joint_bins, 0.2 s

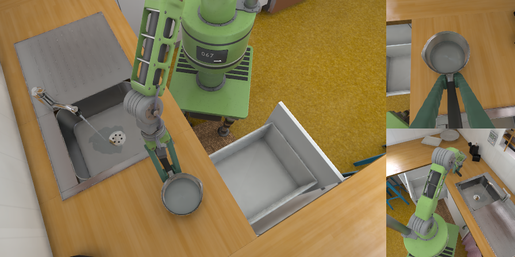R joints 12 45 87 -154 -35 -71, 791 -69 973, 31 19 -93, 64 -77 5, 20. Torso joints 46. Camera 957 47 1788, -39 -7 -92, -17 99 -1

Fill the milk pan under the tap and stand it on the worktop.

139 119 146 132 138 128 2 128
